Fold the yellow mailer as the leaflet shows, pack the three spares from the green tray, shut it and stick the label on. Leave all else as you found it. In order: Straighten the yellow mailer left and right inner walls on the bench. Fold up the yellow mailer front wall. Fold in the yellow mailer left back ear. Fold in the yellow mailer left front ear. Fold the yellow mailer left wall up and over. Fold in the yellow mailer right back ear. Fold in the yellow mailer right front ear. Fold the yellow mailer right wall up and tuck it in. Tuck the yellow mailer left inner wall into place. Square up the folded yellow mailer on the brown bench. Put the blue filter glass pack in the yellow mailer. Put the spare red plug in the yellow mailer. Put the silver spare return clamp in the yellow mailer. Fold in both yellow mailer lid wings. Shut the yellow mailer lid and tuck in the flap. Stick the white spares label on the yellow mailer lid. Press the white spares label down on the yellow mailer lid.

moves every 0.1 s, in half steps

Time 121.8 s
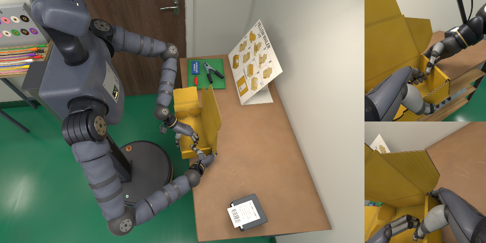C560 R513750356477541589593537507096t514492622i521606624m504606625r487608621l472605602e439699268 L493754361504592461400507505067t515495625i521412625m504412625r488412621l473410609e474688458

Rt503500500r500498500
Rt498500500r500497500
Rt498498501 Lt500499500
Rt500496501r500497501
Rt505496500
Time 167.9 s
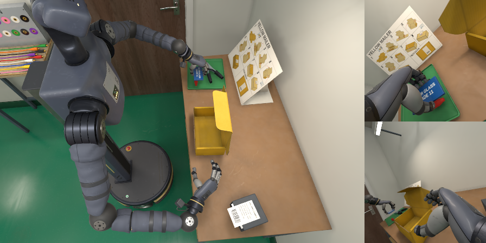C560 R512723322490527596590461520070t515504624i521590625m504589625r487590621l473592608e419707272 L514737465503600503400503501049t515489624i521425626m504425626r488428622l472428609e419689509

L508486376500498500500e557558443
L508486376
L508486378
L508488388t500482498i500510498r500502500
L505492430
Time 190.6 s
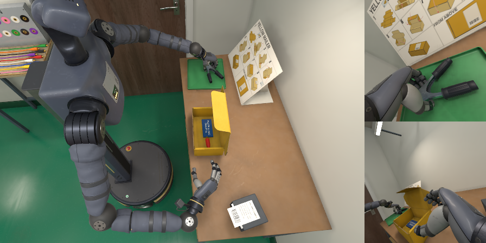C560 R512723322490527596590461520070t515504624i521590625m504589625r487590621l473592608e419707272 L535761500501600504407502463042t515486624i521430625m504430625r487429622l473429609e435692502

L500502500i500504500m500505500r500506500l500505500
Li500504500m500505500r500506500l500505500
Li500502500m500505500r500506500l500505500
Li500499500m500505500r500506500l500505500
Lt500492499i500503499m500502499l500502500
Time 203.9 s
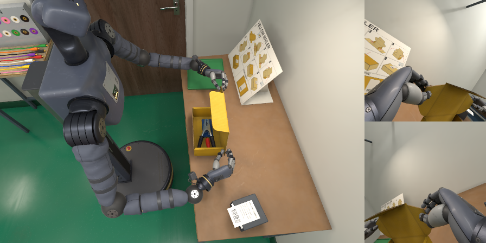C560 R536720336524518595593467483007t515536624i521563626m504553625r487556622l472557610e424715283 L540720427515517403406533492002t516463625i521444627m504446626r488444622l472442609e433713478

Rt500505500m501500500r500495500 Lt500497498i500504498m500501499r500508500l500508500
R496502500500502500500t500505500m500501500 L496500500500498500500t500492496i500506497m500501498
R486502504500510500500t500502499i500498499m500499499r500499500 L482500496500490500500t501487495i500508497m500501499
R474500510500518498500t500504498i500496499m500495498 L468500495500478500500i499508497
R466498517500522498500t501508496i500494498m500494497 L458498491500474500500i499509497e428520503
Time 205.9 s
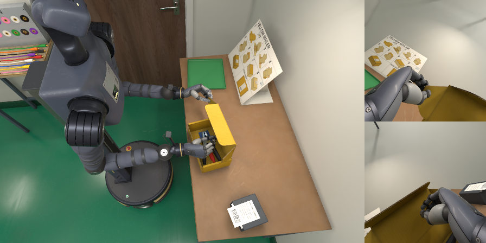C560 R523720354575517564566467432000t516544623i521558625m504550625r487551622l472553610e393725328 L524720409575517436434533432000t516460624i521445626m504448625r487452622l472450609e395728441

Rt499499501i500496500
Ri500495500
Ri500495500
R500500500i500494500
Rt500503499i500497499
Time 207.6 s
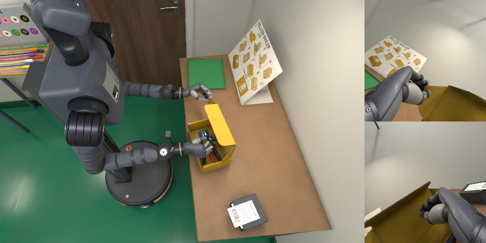C560 R523720355575517564566467432000t515541625i521551626m504550625r487551622l472553610e393725328 L523720408575517436434533432000t516460624i521445626m504448625r487452622l472450609e394728442

hold
hold
L500498500
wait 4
Ri500502500
Ri500502500
Ri501502500
Ri501502500
Ri500502500
Ri500502500
Ri500502500
Ri500502500
Ri500502500 Lt500491497i499509497m500505497
Ri500502500
Ri500502500
Ri501502500
Ri501502500
Ri500502500
Ri500502500
Ri500502500
Ri500502500
Ri500502500
Ri500502500
Ri500502500
Ri501502500
Ri501502500
Ri500502500
Rt500503499i500502500
Ri500502500
Ri500502500
Ri500502500m500499500
Ri500502500
Ri500502500
Ri501502500
Rt500502499i501502500
Ri500502500
Ri500502500
Rt500503499i500502500
Rt500504499i500502500
Ri500502500
Ri500502500
Ri500502500 Lt500491497r500503498
Ri500502500
Rt500503499i500502500
Ri501502500
Ri501502500
Ri500502500
Ri500502500
Ri500502500
Ri500502500
Ri500502500
Ri500502500
Ri500502500
Ri500502500
Ri500502500
Ri500502500
Ri501502500
Ri501502500
Ri500502500
Ri500502500
Ri500502500
Ri500501500
Rt500504499
hold
Ri500502500
Rt500503499i500502500
Ri500502500
Ri501502500
Ri501502500
Ri500502500
Ri500502500
Ri500502500
Ri500502500
Ri500502500
Ri500502500
Ri500502500
Ri500502500
Ri500502500
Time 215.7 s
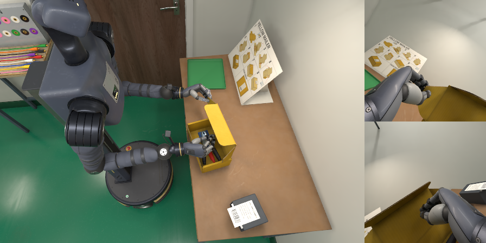C560 R523719355575517564566467432000t514541624i521551626m504550625r487551622l472553610e393725328 L523719408575517436434533432000t516461624i521445626m504449624r487453621l472450609e394728442

R498500492t500500499i501507501m500504500r500503501l499502501
R494500478502498502500t500482503i501523504m499515503r499516503l496514503
R491500468504496504500t500461502i502539502m499541502r499537502l497532500
R491500462506496506500t500455500i500540500m500543500r500539500l501541494
R493500460506498506500i499525497r501527498l503527495
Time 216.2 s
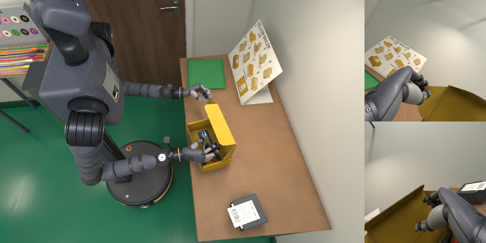C560 R521720349573518566568470433061t514508627i522584629m503585628r486583625l469583611e392724316 L523719408575517436434533432000t516461624i521445626m504449624r487453621l472450609e394728442

R493500460506498506500t500486497i499517496m501514497r501514498l502514495
R497498460506498506500r501509498l502505498
R501498456504496506500i500507497l501504498
R503500452504496504500t501500500i500504498m500501500r500503499l501502499
R503500450506498504500i500504498
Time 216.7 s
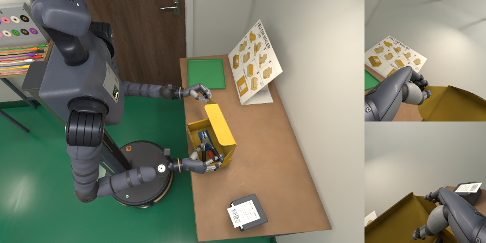C560 R521719336570518569571478434088t515494624i521595627m504599625r488600622l473597606e394720298 L523719408575517436434533432000t516461624i521445626m504449624r487453621l472450609e394728442

R505500452506498506500i500504498l499502499
R507500452506496506500i500504498
R511500460506496506500i500504498
R516500472506498506500i500504498
R520498488504498506500
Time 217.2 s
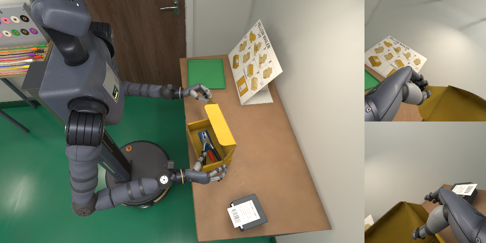C560 R524719326567517572574486434088t515494624i521595627m504599625r487600622l472598606e397714285 L523719408575517436434533432000t516461624i521445626m504449624r487453621l472450609e394728442

R524500504504498506500
R526500514504498506500
R526500520506498504500
R526498524504498504500
R526500526502498504500
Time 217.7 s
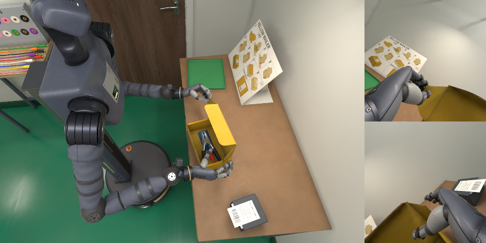C560 R530719330565517574576491435088t515494624i520595627m504599625r487600622l472598606e407712279 L523719408575517436434533432000t516461624i521445626m504449624r487453621l472450609e394728442

R524500526502498502500
R522500528e530510510
R520500528e528510512
R518500528e526508512
R514500526e522508512
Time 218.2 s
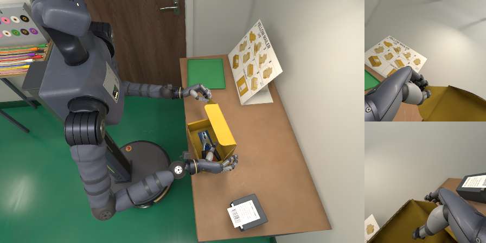C560 R537719338564517575576493436088t515494624i520595627m504599625r487600622l472598606e416714281 L523719408575517436434533432000t516461624i521445626m504449624r487453621l472450609e394728442

R512500526e520508514 Lt499491497
R510498524e518508514
R508500522e514508514
R506500520e512508512
R504500522e510508512
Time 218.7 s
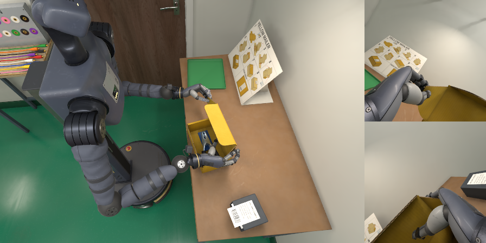C560 R539719343564517575576493436088t515494624i520595627m504599625r487600622l472598606e420717285 L523720408575517436434533432000t515461624i521445626m504449624r487453621l472450609e394728442

R504500522i501505498e510506512
R504500520i501506497e510506512
R502500516i501506496e506506510
R500500510i501506496e504504506
Ri501504496e502500502
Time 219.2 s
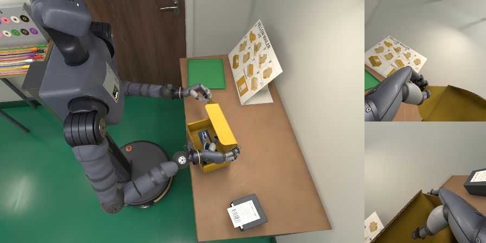C560 R540720348564517575576493436090t515494624i521600625m504599625r487600622l472598606e422718287 L523719409575517436434533432000t515461624i521445626m504449624r487453621l472450609e394728442

Ri500501500
Ri499498502
R500500500i499496502 L498500498502498500500
R500500502 L494500494502496500500
R500500504 L492500490500494500500
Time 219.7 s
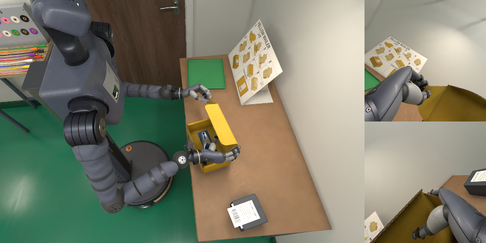C560 R540720348564517575576493436090t515494625i521600625m504599625r487600622l472598605e422718287 L522719408576518437435534431000t515461624i521445626m504449624r487453621l472450609e393727440

R500500504 L490500490500494498500
R498500506500502502500i500499501 L490500488500494498500e483494452
R498500508 L492500488500494500500e487494466
R498500512500502500500 L494500490500496500500e489494468
R498500514500504500500i500494502 L496500492500498500500i499510496r501501500e494496472
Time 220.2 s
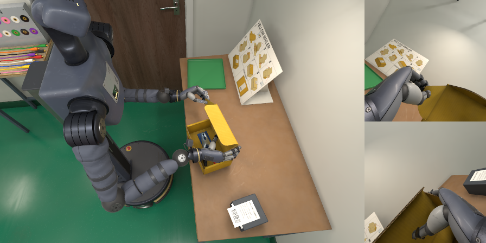C560 R540720349566517573575493434093t515494625i521604624m504599625r487600622l472598605e422719289 L520720406579518442439534428000t515460624i521445626m504449624r488454621l472450609e389726429

R496500516500506500500e490516530 L500498492500498500500e498498486
R494498518500506500500i501491502e489516534 L504498492e504500498
R492498522500508500500i501489503e491516534 L506498492e508502508
R494500522500508500500i501488503r500498500 L508498492t501491497r499500500e514506516
R494500522500508500500i501489502r500499500 L512500494e516506520
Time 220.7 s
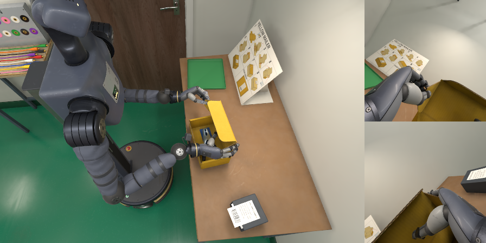C560 R539720353572518568569493428091t515495625i521600625m504599625r487600622l472598605e420723297 L521720406580517442440534427000t516462624i520445626m504451623r488454621l472450609e390726429

R494500518500510498500 L514500496e518506522
R494500518500510498500i500492501 L514500496500502500500e520506524
R494500520500510500500 L514500494e520506526
R494498520500508500500 L514500494500504500500e522504526
R496498520500508500500i500493502 L514500494e522504524
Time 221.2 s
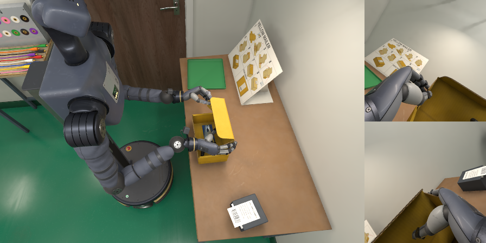C560 R538719356578517560562493422090t515494625i521599625m504599625r487599622l472599605e418726306 L524720406580517442440533427001t518464625i520445626m504451623r487454621l472450609e394728435

R496500518500508500500 L514500494t497487496i500509497m501501500r500499500e522504524
R496500518500506500500e500504522 L512500492e522502524
R496500518500506500500e504502512 L512500492e520502524
R496500518i501489503e508502506 L512500490e520502522
R498500516500502498500e508500502 L510500488e518502520
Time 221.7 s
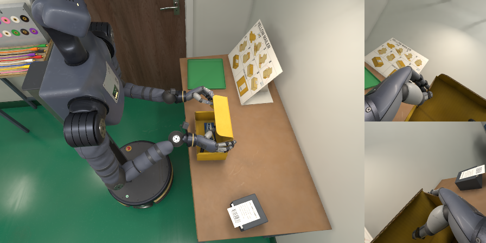C560 R538720358582517555557493418092t515494625i521603625m504599625r487600622l472599605e418727311 L527720405580517442440533427004t518466626i520444626m505449624r487453621l472450609e399728440

R498500514500502500500i501488503e510500498 L508500488t495485495r500501500e518500520
Ri500487502e510500498 L506500490e514500518
R498500510500500500500i500487502
Ri500487502
R498500510
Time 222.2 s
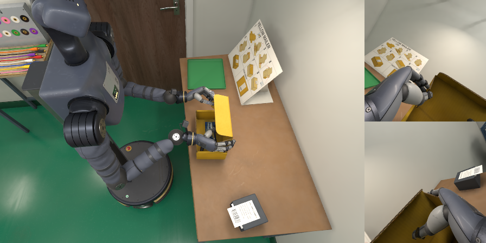C560 R538720359583517553554494416090t515494625i521600625m504599625r487600622l472599605e419727311 L528720405580517443440533427005t518466626i520443627m505448624r487454621l472450609e401728443

Ri500488502
hold
Lt494484494r500499500
Rt500507500i500496501m500493500r500492500l500493503 L500500490t496491497i500506498m500502499
R498500508t500512500i500498501m500488500r500488500l500489504 L500500484t500499500i500501500m500501500r500501500e510500512
Ri500499501m500488500r500494500l500489503 L502500482t500501500i500499500m500499500r500499500l500498500e514500516
R498500506t499510500m500502500r500502500l500497501 L502500484t500502500i500498500m500498500r500497500l500497500e514498518
R500500498500498500500t500501500i500499500m500500499r500499500l500504499 L500500494502508500500t499502499i500498499m500496499r500495500l500496500e515496536
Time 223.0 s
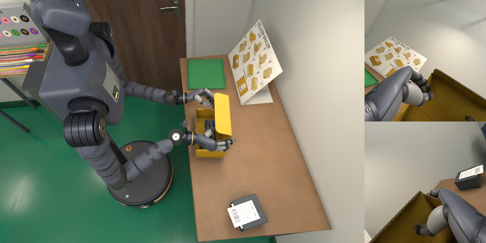C560 R538720359583517553555493417073t515507625i521599626m504590626r487593622l473586610e419727311 L528720402579517442440533428011t519469626i519438628m505447624r487453621l472449609e403728445

R500498486t500514499i500491501m500497499r500498500 L498500510502518500500t499505499i500495499m500492500r500489501l500490500e517492566
R502498478t502531495i499481501m500488499r500495500l500502500 L498498526500526500500t498511499i501488498m500485501r499479501l500480500
R502498474t503545487i499473499m500484498r500493500l500498501 L499498532500528500500t497517499i501480497m500478501r500478501l500474500
R498498470500498500500t499493501i500503499m500500501r500494500l500495500 L501498532500526500500i502479496r500478500
R493500462500496500500t499483504i501505499m500501501r500494500l500495500 L501498532500524500500i502484496m500489500l501488499
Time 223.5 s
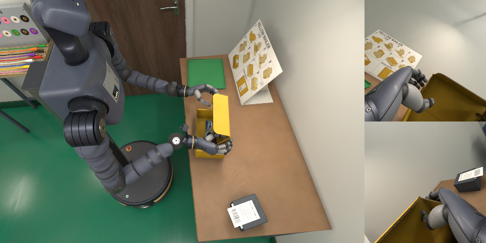C560 R538719354582517554556493418022t517541619i520577626m504579624r487587621l473587610e418726306 L528719408565517426426534442048t516484625i520418624m504424625r487427622l472422610e407725463

R489500458500494498500t498472506i501503499m500501501r500494500l499495500 L501500534500522500500i501495500
R483498458498490496500l499498499 L503500536500522500500i500504502
R475500460498484496500l499502498 L503500538500522500500i499508503l500499500
R469500462496480496500l499503498 L499500544500520500500t500499500
R469498464496476496500l499502499 L499500544500520500500
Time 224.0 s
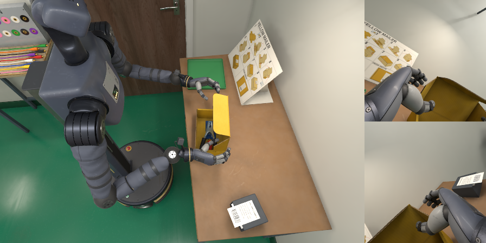C560 R532719343575516563565490425052t515514625i521581625m504580625r487581621l473582610e412720291 L527719417549517415415534458053t515487624i521419625m504420625r487419622l473417609e407723468

R473498464496470494500 L507498538502526500500i500501500
R481498464496466492500 L520496528502532500500
R491498464496462492500 L534496517502538502500
R501498466494458492500 L544494507502544502500
R507500468494452492500e514508508 L546494503504544502500
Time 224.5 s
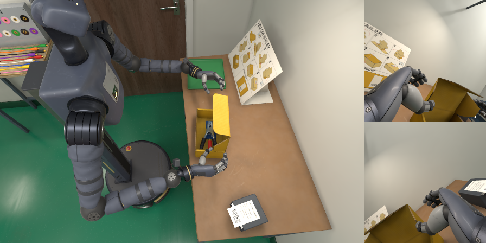C560 R527718334552516584585482451052t515514625i521580625m504580625r487581622l472583609e407713281 L532718423519519404407534488052t515487624i521420625m504420625r487419622l473417609e423719474

R514498474494450492500 L544494503504542500500
R524494482494450490500 L542494501504542500500
R534494493492450488500 L538494495504538502500
R544496505492450490500 L534496489504528502500
R548496513494452492500 L528498486502520500500
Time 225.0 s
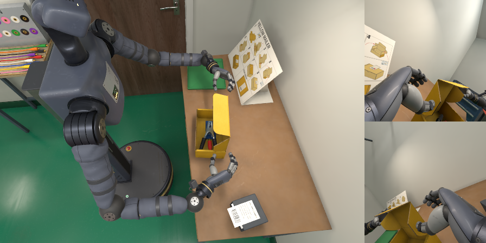C560 R533718331510519598596472495052t515514625i521580625m504580625r487581622l472583609e427713281 L542717422485522404408533522052t515487624i521420625m504420625r487419622l473417609e450708472

R546494517494458492500 L522498478502512500500
R538496523494466492500 L516498472
R526496526496478496500 L512498470500502500500
R514498522498490498500 L510500476
R504500512
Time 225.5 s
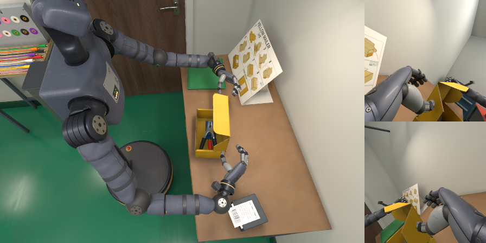C560 R541717336485522596592468522052t515514625i521580625m504580625r487581622l472583609e449709285 L546717416479522405410533528052t515487624i521420625m504420625r487419622l473417609e458704467

hold
hold
hold
L500500500
L500502500
hold
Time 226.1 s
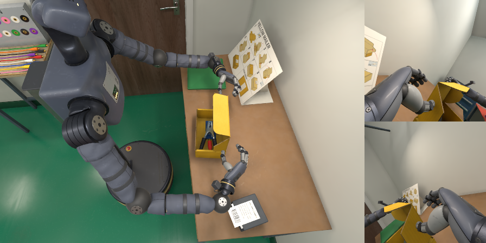C560 R542717337485522596592467522052t515514625i521580625m504580625r487581621l472583609e449709285 L547717415479522405410533528052t515487624i521420625m504420625r487419622l473417609e458704466

hold
hold
R488498516500504500500 L490500488500504500500
R478498530500506500500 L480500478500508500500
R473500536502504500500 L476500472498508502500
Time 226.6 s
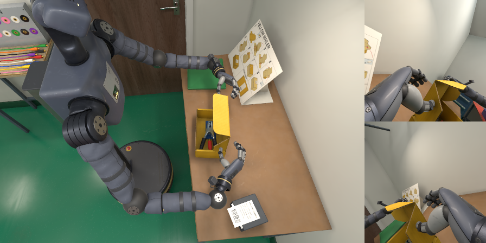C560 R540717341487523597592468520052t515514625i521580625m504580625r487581622l472583609e445711285 L544717413476522405410532530051t515486624i521420625m504420625r487419622l473417609e457705466

R477500538506502502500 L478498470496506502500
R485502538506500500500e488512510 L481500466494502500500
R491502536504498496500 L483502466494502496500
R484504526502498486500 L480504476496502486500t500501500
R476508516500500476500 L474508488498500476500
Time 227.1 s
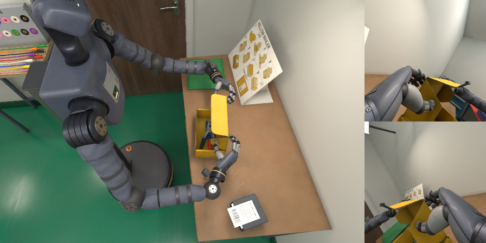C560 R534718350489520597590461519052t515514625i521580625m504580625r487581622l472583609e441715289 L538718405474520405414539532052t515487624i521420625m504420625r487419622l473417609e454709463

R470512508498500470500t501499499 L470510496498500470500
R468514505497500466500 L468514501497500466500
R468518505497500464500 L470518500497500464500
R472520502497500464500 L472520500497500464500
R474522502497500464500 L474522500495500464500i500501500e490508492
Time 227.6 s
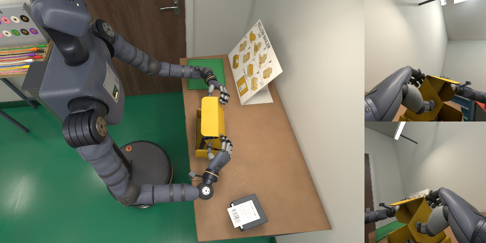C560 R527722351496525597573434520054t516513624i521582625m504580625r487581622l472583609e435720295 L531722405482525405431566530053t515487624i521418625m504420625r487419622l473417609e448714460

R474522502497500464500t499500501i500497500 L474522502495500464500i500502500
R474524500497498464500 L476524502497500464500
R478524500497498464500 L478524502497500464500i500503500
R480526498497500464500i499496500 L480526504497500464500
R482528498497500464500t499501500 L482526504497500464500t499499500
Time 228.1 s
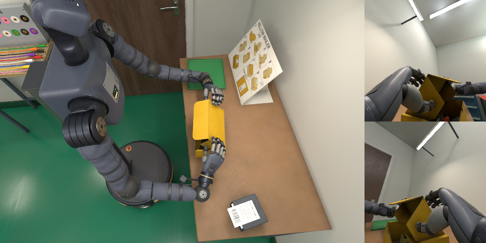C560 R521729351505527596547414521053t515512625i521581626m504580625r487581621l472583609e434723301 L525729406491527404457586528053t515487624i521419625m504420625r487419622l473417609e448715458

R484528498497500464500 L484526504497500464500
R486524498497500466500i500496500e512498506 L486526504497500466500i500503500
R492516500498498480500 L492516502500502478500
L498504500500502492500
R500502500500500498500
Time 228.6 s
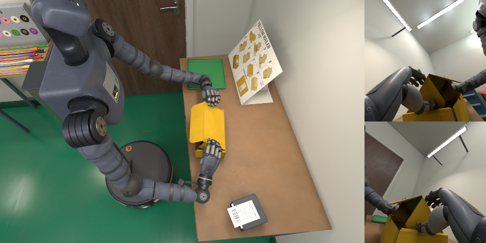C560 R519733351510527596529407523053t515513625i521580626m504580625r487581622l472583609e436723303 L523733407496527404475593527052t515487624i521420625m504420625r487419622l473417609e451713455

Rt500501499
Ri500497499
R500496498t500497499i500502499m500505500r500504500l500505500 L500498500t500503500i501497500m500495500r500496500l500496500
R504482488500500502500t500486500i501512500m500513500r500513500l500512498 L504484510500500502500t500513500i501487500m500487500r500487500l500490499
R506468478500502506500t501475499i501524500m500520500r500519500l500517495 L508470520502498504500t500524499i501476499m500479500r500480500l500486496
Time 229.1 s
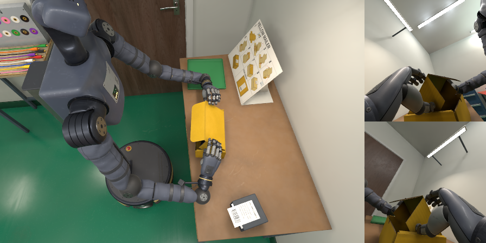C560 R519731349510527596530407523069t515505624i521588626m504589625r487590622l472592608e435722303 L524731409496527404474593527068t514495625i522411626m504411625r487411622l472409608e451713456

R504466478498506518500t501474497i501524498m500519500r500519500l500514494 L508466522504494518500t501527496i500477498m500481500l500487495
R500470482497510532500t501488499i500513498 L504470518507488534500t501514498i500484497r501489499l500491496
R498474488497514544500t500499500i500502499 L500472512509484544500t500502500i500495498r501494500
R498476490497518552500i500499500 L498476510511482550500i499502501l499495498e435518545
R498478492497520554500 L498480508513482552500t500497501i499504501
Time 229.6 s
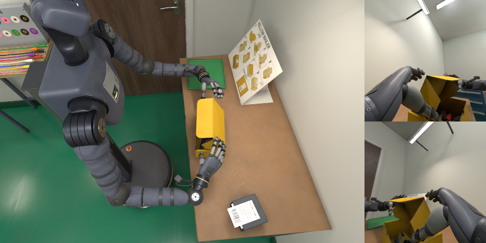C560 R519724345510534593564426520096t515489623i521605624m504604625r487605622l472601604e425721295 L524724412497534406440574529096t515512623i521393624m504396625r488395622l472397603e438718465

R500480492497520554500e457474441 L500480508511482552500
R500482494497518552500e471464430 L502482506511482552500i500502501
R500486496497516550500e483454424 L502486504511482550500
R502490498499516548500e497442420 L502490502509482548500
R504492498499516546500e513428416 L502492502509484546500
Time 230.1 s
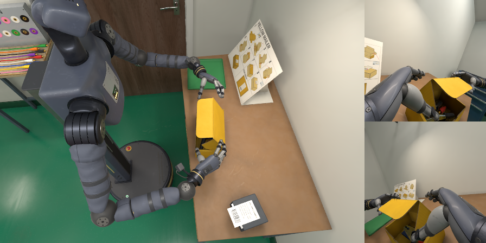C560 R519720344507541591593464509096t515489623i521605624m504604625r487605622l472601604e418710276 L525720414494541409409535522096t515511623i521396625m504396625r488395622l472398604e430714479

R504492500497516546500e531414411 L504492502511484544500
R504494502497516544500e549398413 L504496500511484544500
R504496502497514540500 L504496498509486540500
R504496500499512538500 L504496500507488536500
R504496500499512538500e542432471 L504496500507488536500
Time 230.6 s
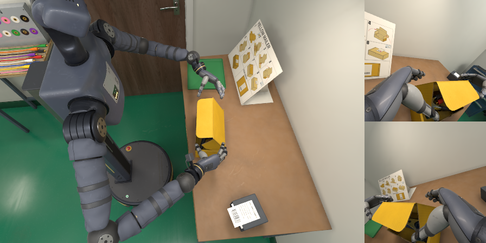C560 R520719344502546589600502497096t515489623i521605624m504604625r487605622l472601604e431684255 L525719414489546412401498511096t515511623i521396625m504396625r488395622l472398604e433704492

R502496500499514540500e520480496 L502498498509486538500
R502498500497512534500 L502496498507488532500
R502500500498508518500 L502498500504494518500
hold
hold
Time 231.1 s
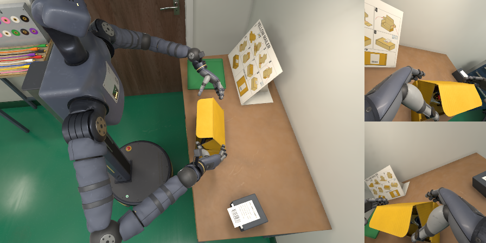C560 R520719344499547588597521490096t515489623i521605624m504604625r487605622l472601604e434682255 L526719413486547413402479504096t515511623i521396625m504396625r488395622l472398604e438698495

hold
hold
hold
L498498498
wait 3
R514494506500508518500 L514494494502490518500
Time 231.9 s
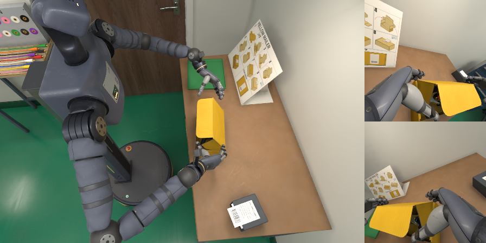C560 R520719344499547588597521490096t515489623i521605624m504604625r487605622l472601604e434682255 L525719413486547413402480505096t515511623i521396625m504396625r488395622l472398604e438698495

R528488512501516532500 L524488486505482532500
R526490524498514526500 L522490474504486524500
R515498536 L507500462502494512500
R505500544 L497502456
R499500544500500500500 L493500458
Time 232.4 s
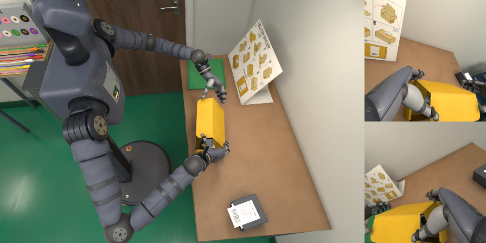C560 R525717351499547588591536482096t515489623i521605624m504604625r487605622l472601604e441690262 L529717405486547413407463495096t515511623i521396625m504396625r488395622l472398604e445698490

R498500528 L496498474
hold
hold
hold
L500500500
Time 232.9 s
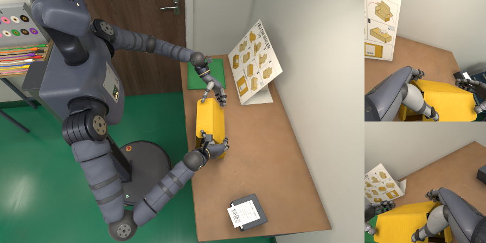C560 R525717355499547588591537482096t515489623i521605624m504604625r487605622l472601604e442692264 L528717402486547413407463495096t515511623i521396625m504396625r488395622l472398604e446699488

hold
hold
L502502502
hold
L500500500
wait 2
